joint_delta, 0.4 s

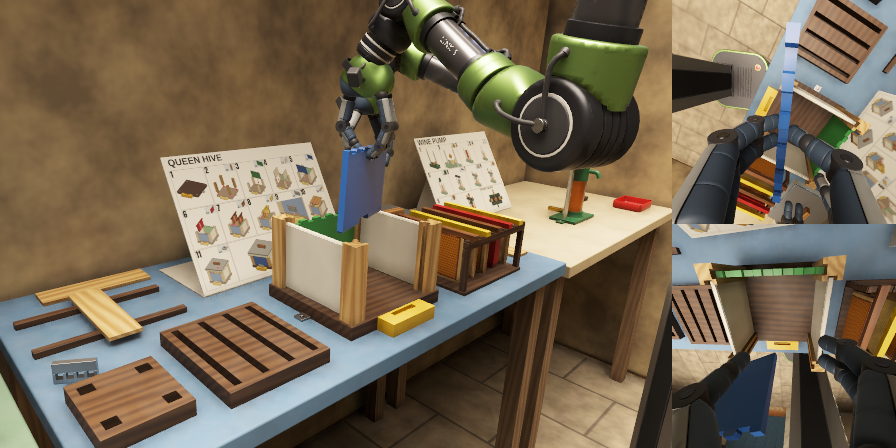R joints -2 5 107 46 -96 125, 485 -107 286, -10 15 -98, -31 -94 -12, 75, tips 0 -46 145, 12 45 147, -12 45 147. L joints -35 1 121 -23 -93 -152, 431 31 325, -7 5 -100, 100 3 -7, 4, tips 0 11 145, 12 -11 147, -12 -11 147. Torso joints 815. Base. Camera 114 828 455, 40 -87 -29, -90 -43 3

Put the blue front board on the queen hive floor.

R500500500500500500501t500499500i500500500m500500500 L414495505548520414496t500485493i500514494m500512495 B500500500
